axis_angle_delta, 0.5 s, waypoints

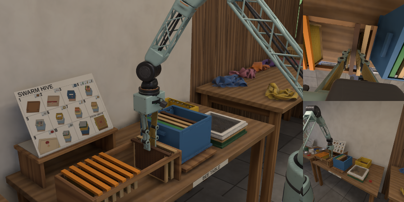R 676 247 172, 0 0 -100, 0 -100 0, 25. Base. Camera -290 1264 874, 64 -69 -34, -73 -68 -1

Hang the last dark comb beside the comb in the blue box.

position: 0.0 0.0 -0.1; gripper: 0.0
base: 0.0 0.0 0.0
